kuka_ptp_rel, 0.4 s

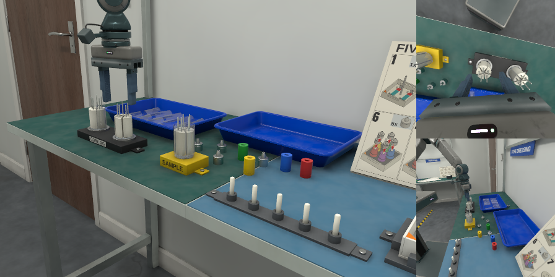R joints -51 43 -44 113 -136 -43 128, 506 138 122, 0 0 -100, -53 85 0, 62. Torso joints 572. Base. Camera 210 -678 304, 53 79 -31, 83 -56 2

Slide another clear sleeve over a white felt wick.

PTP_REL {A1 2.01, A2 3.49, A3 2.81, A4 0.00, A5 3.97, A6 2.98, A7 -1.48}
